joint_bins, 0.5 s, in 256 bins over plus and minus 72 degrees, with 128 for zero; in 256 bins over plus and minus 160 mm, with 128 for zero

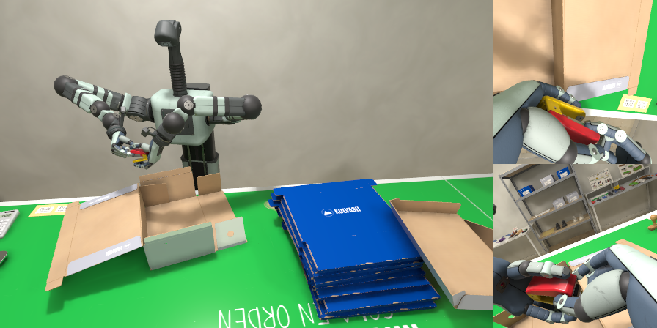R joints 139 50 52 136 15 26 28, 469 -29 274, 18 93 -33, 98 -21 -6, 9, tips 13 25 104, 13 54 105, 5 38 53, -9 36 47. L joints 118 34 85 98 51 -35 74, 480 -22 265, -10 -98 -20, -19 -18 96, 50, tips 13 -8 104, 18 -70 105, 3 -70 105, -11 -71 102. Torso joints 764. Base. Camera 1278 506 766, -84 -14 -53, -16 99 -1

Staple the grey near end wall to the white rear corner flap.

128 128 128 128 128 128 128 0 128 128 128 128 128 128 128 128 128 128 128 128 128 128 128 128 128 128 128 83 128 124 128 128 132 128 128 130 128 128 134 128 128 128 128 128
